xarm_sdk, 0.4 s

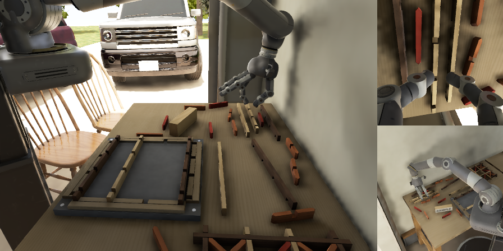R 715 -180 69, -17 15 -97, -75 62 23, 18, tips 0 -22 176, 30 125 157, 0 20 178, -30 125 157. Base. Camera 8 -757 396, 51 74 -44, 82 -58 -3
arm.set_servo_cartesian([715.1, -180.2, 68.5, 166.9, 0.1, -129.8])
arm.set_gripper_position(102)
arm.move_thumb(0.0, -21.7, 176.2)
arm.move_index(30.3, 124.8, 156.8)
arm.move_middle(0.0, 19.8, 178.1)
arm.move_ring(-30.3, 124.7, 156.7)
base.move(0.0, 0.0, 0.0)

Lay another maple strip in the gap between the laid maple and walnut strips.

arm.set_servo_cartesian([721.5, -173.6, 55.2, 169.4, 0.2, -129.8])
arm.set_gripper_position(52)
arm.move_thumb(0.0, -16.7, 174.2)
arm.move_index(30.3, 120.8, 159.8)
arm.move_middle(0.0, 12.8, 176.1)
arm.move_ring(-30.3, 119.7, 160.7)
